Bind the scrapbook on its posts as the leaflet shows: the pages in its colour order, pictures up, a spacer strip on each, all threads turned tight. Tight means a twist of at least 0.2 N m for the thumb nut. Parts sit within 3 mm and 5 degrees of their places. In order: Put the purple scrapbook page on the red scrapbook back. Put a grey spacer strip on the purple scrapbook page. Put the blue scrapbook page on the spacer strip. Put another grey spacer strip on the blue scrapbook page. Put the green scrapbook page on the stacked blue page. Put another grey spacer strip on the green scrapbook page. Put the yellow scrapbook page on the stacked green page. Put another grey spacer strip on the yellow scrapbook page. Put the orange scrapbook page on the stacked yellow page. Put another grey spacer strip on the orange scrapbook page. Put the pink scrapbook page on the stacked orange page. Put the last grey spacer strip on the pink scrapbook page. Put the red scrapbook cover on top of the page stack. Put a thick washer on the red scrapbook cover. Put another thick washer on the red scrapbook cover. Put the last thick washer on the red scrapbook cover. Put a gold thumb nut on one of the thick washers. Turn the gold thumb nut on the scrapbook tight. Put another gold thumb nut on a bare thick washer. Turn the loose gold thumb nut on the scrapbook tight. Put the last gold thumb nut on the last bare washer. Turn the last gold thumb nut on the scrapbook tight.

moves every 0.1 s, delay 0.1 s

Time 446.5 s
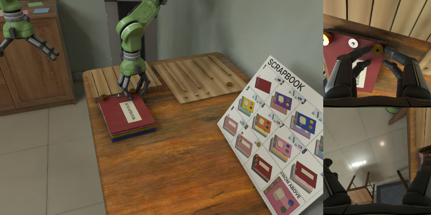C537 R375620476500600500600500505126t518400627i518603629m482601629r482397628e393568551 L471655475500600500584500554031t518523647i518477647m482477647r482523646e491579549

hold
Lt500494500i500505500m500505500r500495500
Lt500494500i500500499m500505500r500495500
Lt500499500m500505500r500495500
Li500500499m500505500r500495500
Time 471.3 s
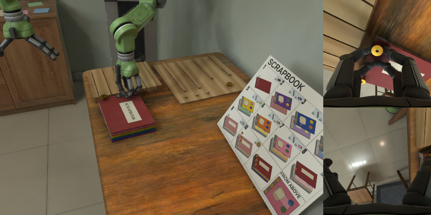C537 R375620476500600500600500505126t518400627i518603629m482601629r482397628e393568551 L465656476500600500570500429019t519517646i518482646m482496644r482506643e489582549

L501500500i503528487
Li504528487
Li504528487
L500500501499504500500i504528487
L500501502500508500500i504528487
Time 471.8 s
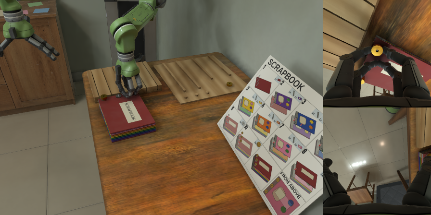C537 R375620476500600500600500505126t518400627i518603629m482601629r482397628e393568551 L465656475500600501573500431019t519517646i518482646m482496644r482506643e489582548

L499501502500509500500i504528487
L500502501i504528487
Li504528487
Li504528487
Li504529487
Li504529487
Li504529487
Lt499483493i504524490m500516491r500484492
Lt499486495i504520493m500512494r500488495
Lt498488495i505517494m500510495r500491496
Lt498489496i505515495m500508496r500492497
Lt498490496i505514495m500507497r500493497
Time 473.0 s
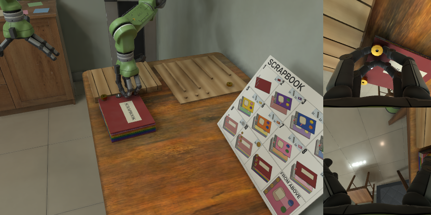C537 R375620476500600500600500505126t518400627i518603629m482601629r482397628e393568551 L465656476500600501567500426020t519517646i518481646m482495644r482507644e488582548

Lt498491497i505513496m500506498r500494498
Li505512496m500505498r500495498
L501499501500500500500t499496499i503506499m500503499r500497499
Lt501500500i500501500m500501500r500499500
L501500501t501500500i500499500m500499500r500501500
Lt501501500i500499500r500502500
Lt500502499i500498499m500498499r500502499
Lt500503500i500498500m500497500r500503500
Lt500507500i500494500m500488501r500511501
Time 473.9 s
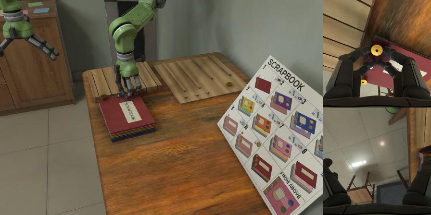C537 R374620476500600500600500505126t518400627i518603629m482601629r482397628e393568551 L465656476501600501567500426024t519519647i518479647m482493645r482509645e488582548

Lt499507500m500486502r500512502
Lt499508500i500497500m500487502r500511502
Li500501500m500492501
L501495501t500500501r500505501
L502486502500501501500t500496500i500502500
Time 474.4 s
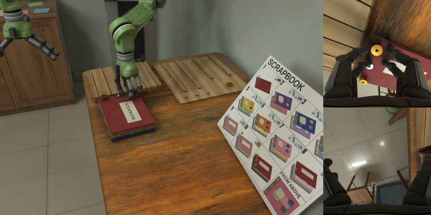C537 R375620476500600500600500505126t518400627i518603629m482601629r482397628e393568551 L465656476501600501567500426038t518528646i518474647m482479646r482520646e488582548

L508481504500497501500t500497500i500499500m500497500r500504500
L520482507500491500500m500497500
L531487509500486500500
L537494510500483500500
L539499511500482500500
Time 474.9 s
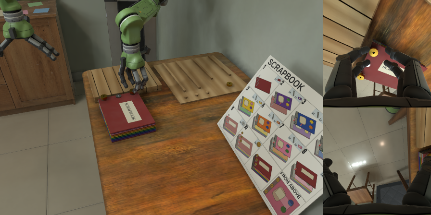C537 R374620476500600500600500505126t518400627i518603629m482601629r482397628e393568551 L472648478500600500574500433035t518526646i518475647m482475647r482525646e492580553

L539499511501482500500
L539499511501482500500
L538499510500482499500
L538500510500481499500
L539500511500481499500
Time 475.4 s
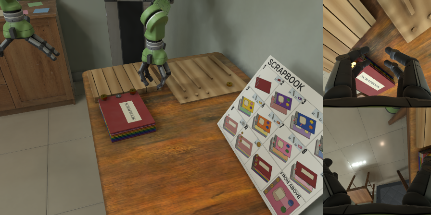C537 R375620476500600500600500505126t518400627i518603629m482601629r482397628e393568551 L494648484499600500594501465035t518526646i518474647m482474647r482526646e501581561

L539500511501482500500
L539500511501482500500
L539500511500482499500
L539499511500482499500
L538499511500482499500
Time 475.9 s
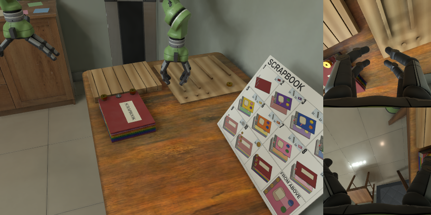C537 R375620476500600500600500505126t518400627i518603629m482601629r482397628e393568551 L513648489499600500600501494035t518526646i518474647m482474647r482526646e505581565

L538499510500481499500
L538499511500481500500
L538499511500482500500
L539500511500482499500
L539500510501482499500
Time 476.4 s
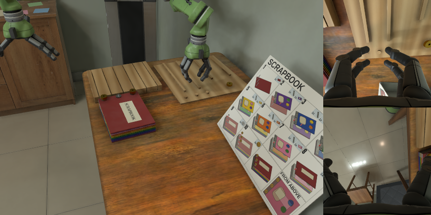C537 R375620476500600500600500505126t518400627i518603629m482601629r482397628e393568551 L533648494499600500596501528035t518526646i518474647m482474647r482526646e509580568

L538500511501482500500
L538499511500482499500
L538499511500482499500
L538498510500482499500
L538499511500481499500
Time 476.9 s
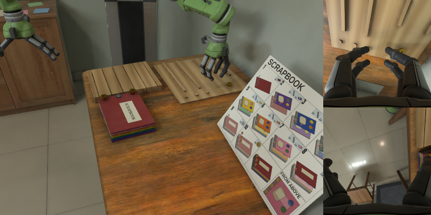C537 R375620476500600500600500505126t518400627i518603629m482601629r482397628e393568551 L553648500499600500582501558035t518526646i518474647m482474647r482526646e515579566

L538499511500481499500
L537500510500483500500
L533503509500485500500
L524507507500488499500
L513512504500493499500
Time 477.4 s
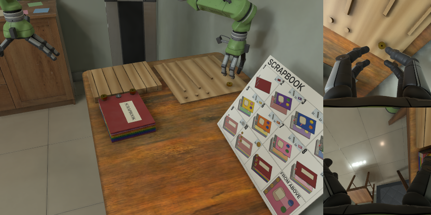C537 R375620476500600500600500505126t518400627i518603629m482601629r482397628e393568551 L574649505498600500557501582035t518526646i518474647m482474647r482526646e525578563

L504512503
hold
hold
hold
hold
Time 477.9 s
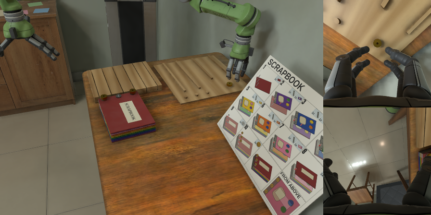C537 R375620476500600500600500505126t518400627i518603629m482601629r482397628e393568551 L576652506499600500554500584035t518526646i518474647m482474647r482526646e526579563

hold
hold
L499500500
hold
L499499501
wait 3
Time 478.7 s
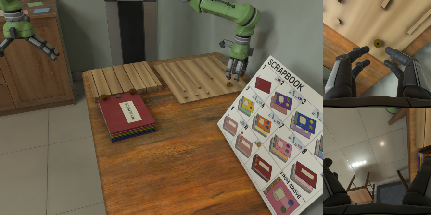C537 R375620476500600500600500505126t518400627i518603629m482601629r482397628e393568551 L576653506499600500554500584035t518526646i518474647m482474647r482526646e526579563

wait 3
L499509502499499499500e500498500
L499518504
L499521504500499499500
L499519502
L499515501
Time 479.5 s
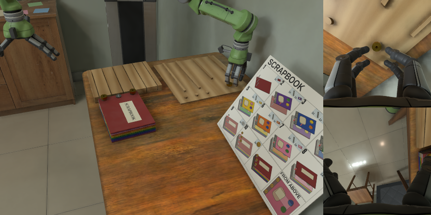C537 R375620476500600500600500505126t518400627i518603629m482601629r482397628e393567551 L576660506500600500553500585035t518526646i518474647m482474647r482526646e526580563

L500512501
L500505501
hold
hold
Lt500498500i500503500m500503500r500498500
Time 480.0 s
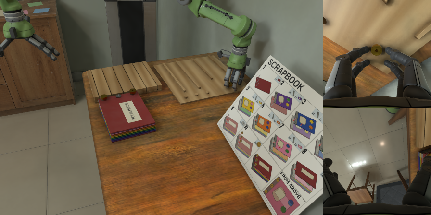C537 R375620476500600500600500505126t518400627i518603629m482601629r482397628e393567551 L576664507500600500553500585035t518526646i518474647m482474647r482526646e526582563

Lt500492500i500508500m500508500r500492500
Lt500488500i500512500m500512500r500488500
Lt500489500i500511500m500511500r500488500
Lt500498499i500505499m500504499r500497499
Lt500496497i500509496m500505497r500495497
Lt500493495i500514493m500508495r500493495
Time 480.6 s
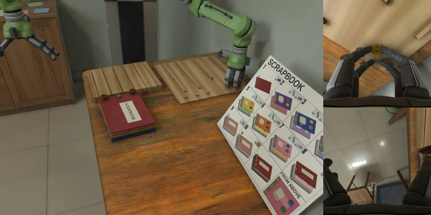C537 R375620476500600500600500505126t518400627i518603629m482601629r482397628e393567551 L576664507500600500553500585021t518518648i518481648m482486647r482514646e526582563

Li500512494
Lt500489497i500513496m500507498r500493498
hold
Lr500498500
L500498501i500514495e501493498
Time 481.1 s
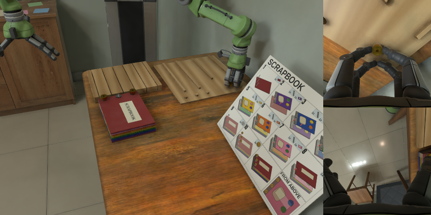C537 R375620476500600500600500505126t518400627i518603629m482601629r482397628e393567551 L576664507500600500553500585020t518518646i518482647m482493643r482507642e526582563

L500489501e501491499
L498478500500501501500
L486475497
L473475492500501500500
L460482489500501500500
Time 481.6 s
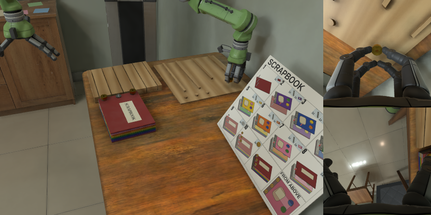C537 R375620476500600500600500505126t518400627i518603629m482601629r482397628e393566551 L574657506500600500554500584020t518517646i518482647m482494643r482507643e525578563

L451488486500502500500
L446492484500502501500
L446493484500502501500
Re500499499 L447493484e484503500
L447493483500501501500e486503498
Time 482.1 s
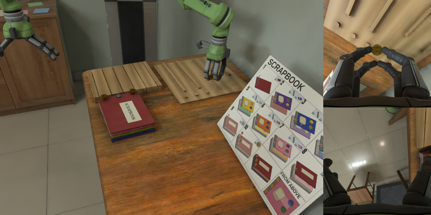C537 R375620476500600500600500505126t518400627i518603629m482601629r482397628e393566551 L549650498500600500556500583020t518517646i518482647m482494643r482507643e514576566

L447494484500502501500e487499495
Re500498499 L446493484e488501493
L446494484500502501500
L446493484
L447492484500501501500
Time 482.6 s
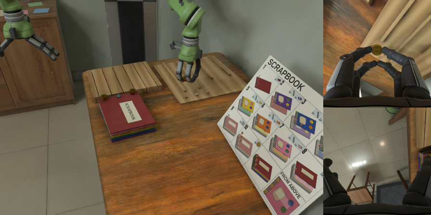C537 R375621476500600500600500505126t518400627i518603629m482601629r482397628e393566551 L522647489500600500558500581020t518517646i518482647m482494643r482507643e507577564

L447493484500502501500
L448493484
L447493484500501501500
L447492484500502501500
L448493484
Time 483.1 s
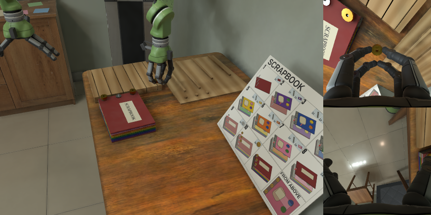C537 R375620476500600500600500505126t518400627i518603629m482601629r482397628e393565551 L491644478500600500560499580020t518517646i518482647m482494643r482507643e498573554

L448493484499502501500
L450495485
L457505487
L468515490500501501500
L482520495
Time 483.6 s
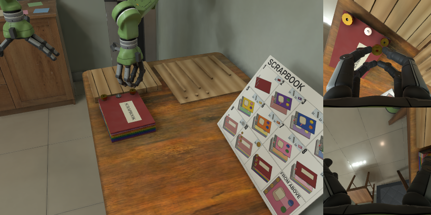C537 R374621476500600500600500505126t518400627i518603629m482601629r482397628e393565551 L465644470500600500562500578020t518517646i518482647m482494643r482507643e487570542

L494518499
L501511501
L502503501
hold
hold
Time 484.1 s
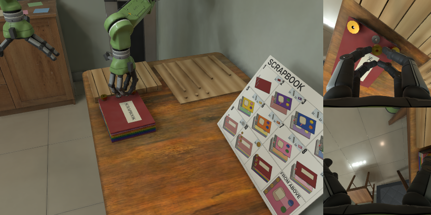C537 R375620476500600500600500505126t518400627i518603629m482601629r482397628e393565551 L462650469500600500563500578020t518517646i518482647m482494643r482507643e486572541

hold
hold
L501500501
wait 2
L501499501
hold
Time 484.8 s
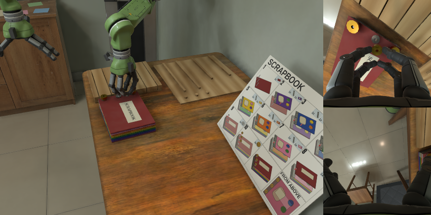C537 R375620476500600500600500505126t518400627i518603629m482601629r482397628e393565551 L462650469499600500563500578020t518517646i518482647m482494643r482507643e486572541

hold
L501499501
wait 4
L496501504
L492502506
L490502507
L491502506
L495502504
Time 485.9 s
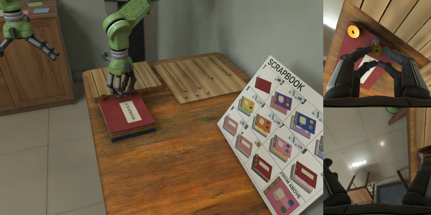C537 R375620476500600500600500505126t518400627i518603629m482601629r482397628e393565551 L460651470500600500563500578020t518517646i518482647m482494643r482507643e485572542

L499502502
L501502501
L501503501
L501502501
L501502501
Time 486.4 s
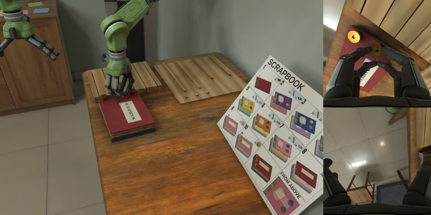C537 R375621476500600500600500505126t518400627i518603629m482601629r482397628e393565551 L458653471500600500563500578020t518517646i518482647m482494643r482507643e485573542

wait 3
Lt500495499i500508498m500501500r500499500
Lt500501500i500501500m500501500r500499500
Li500499500m500499500r500501500
Lt500502500i500498500m500498500r500502500
Lt500502500i500498500m500497500r500503500
Lt500503500i500497500m500497500r500503500
Lm500497500r500503500
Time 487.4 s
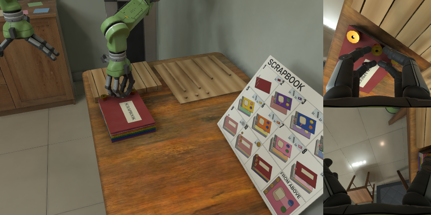C537 R375620476500600500600500505126t518400627i518603629m482601629r482397628e393565551 L458653471499600500563500578026t518521647i518479647m482491643r482510643e485573542

Li500499500m500492502r500507502
Lm500491503r500508503
Lm500491503r500508503
L499500503m500494502r500506502
L495500506m500496501
Re500499498 L492500508i500501499e497507505
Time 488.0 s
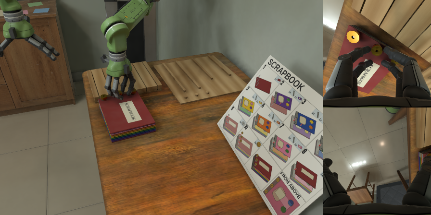C537 R375620476500600500600500505126t518400627i518603629m482601629r482397628e393565551 L458653471499600500563500578029t518522647i518477647m482481646r482519646e485573542

L492500508499500500500m500498500r500502500e497508505
Re500499498 L495501506r500501500e498506503
L498499503
hold
hold
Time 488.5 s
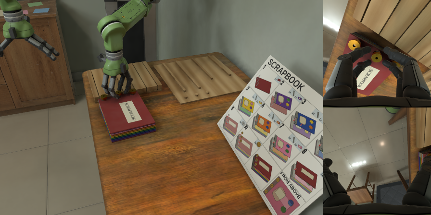C537 R374620476500600500600500505126t518400627i518603629m482601629r482397628e393565551 L455654474500600499563501578028t518522647i518479646m482478646r482522646e484576545

hold
L501500501500479500500t500494500i500504500m500505500r500495500
L501499501500458500500
L501499501500448500500t500494500i500504500
L501499501500448500500t500496500i500504500m500505500r500495500
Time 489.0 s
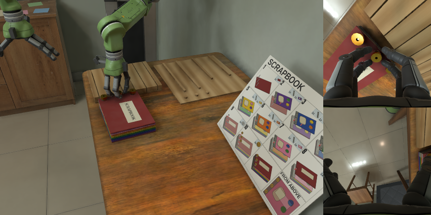C537 R374620476500600500600500505126t518400627i518603629m482601629r482397628e393565551 L455654474500600500529500596020t518517647i518481646m482482647r482518646e484575545

L501499501500448500500t500498500i500501500m500501500r500499500
L500499500500448500500t500495498i500506498m500507498r500494498
L500499500500447500500t500499500i500501500m500502500r500499500
L501500501500448500500t500498499i500502499m500503499r500497499
L501499501500448500500t500496498i500506498m500506498r500494498
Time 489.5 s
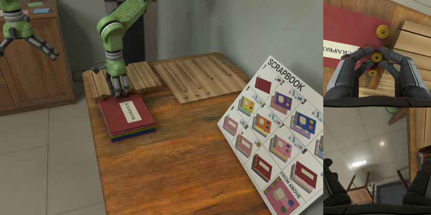C537 R374620476500600500600500505126t518400627i518603629m482601629r482397628e393565551 L455654474500600500439500579011t518513646i518486646m482487646r482513646e483570543

L501499501500448500500t500501501i500500501m500499501r500500501
L501499501500448500500t500502501
L501500502500448500500t500501502i500498502m500499502r500502502
L501499501500447500500t500496501i500503501m500504501r500496501
L501499501500451500500t500495500i500505500m500505500r500495500
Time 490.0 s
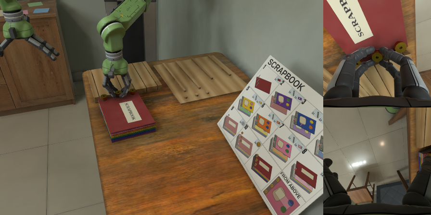C537 R375620476500600500600500505126t518400627i518603629m482601629r482397628e393565551 L455654474500600500400500496010t518512647i518486647m482487647r482513647e483569542

L501499501500469500500t500494500i500505500m500506500r500494500
Lt500494500i500506500m500506500r500494500
Lt500496500i500505500
Lt500497499i500503499m500503499r500497499
L501500502500504500500t500495498i500505498m500506497r500494497e500504500
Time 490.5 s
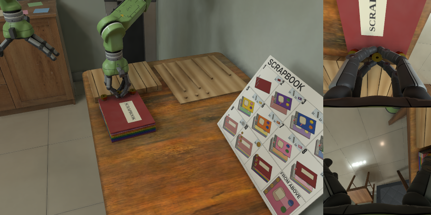C537 R374621476500600500600500505126t518400627i518603629m482601629r482397628e393565551 L455654474500600501408500460000t518506648i518492647m482493648r482507648e483569542

L501500502500523500500
L501500502500544500500t500494498i500506498m500508497r500493497
L500499501500555500500t500494497i500507497m500508497r500492497
L500499502500557501500t500494498i500508497m500510496r500490496
L500499502500557501500t500495497i500509496m500511495r500489495
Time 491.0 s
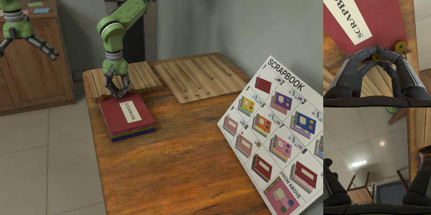C537 R375620476500600500600500505126t518400627i518603629m482601629r482397628e393565551 L455654474501600501402500522000t519502646i518494647m482494647r482506647e483571543

L501499502500557500500t499494497i500511495m500512494r500487494
L501499502500557500500i500512494m500513494r500486494
L500499502500557501500t499493497i500513494m500514494
L501499501500557501500
L501499501500557500500
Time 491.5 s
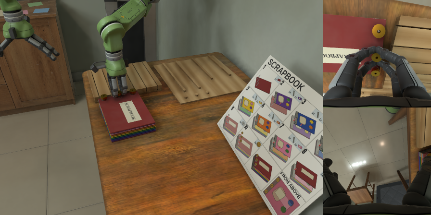C537 R374621476500600500600500505126t518400627i518603629m482601629r482397628e393565551 L455654474500600500479500598000t519503646i518492647m482495647r482506647e484576544

L501500501500557500500t500492496
L501500502500558500500
L501499502500557501500r500486493
L500499501500557501500t500497498i500508496m500507496r500492496
L500500501500557500500
